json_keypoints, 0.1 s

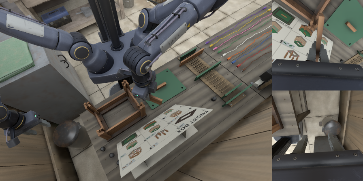R 341 -500 200, 0 0 -100, 17 -99 0, 56. L 428 8 259, 11 9 -99, -65 76 0, 8. Base. Camera 646 -93 777, -46 11 -88, 39 92 -9
{"right": {"points": [340.6, -500.2, 320.2, 334.1, -462.6, 200.2, 347.1, -537.9, 200.3]}, "left": {"points": [415.2, -3.3, 378.1, 418.8, 18.6, 259.3, 437.3, -3.0, 259.3]}, "base": [0.0, 0.0, 0.000]}

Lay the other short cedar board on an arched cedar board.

{"right": {"points": [340.5, -500.3, 320.3, 334.0, -462.8, 200.3, 347.0, -538.0, 200.3]}, "left": {"points": [407.1, -59.4, 383.8, 415.1, -41.0, 265.1, 426.7, -57.8, 265.0]}, "base": [-0.2, 0.0, 0.000]}
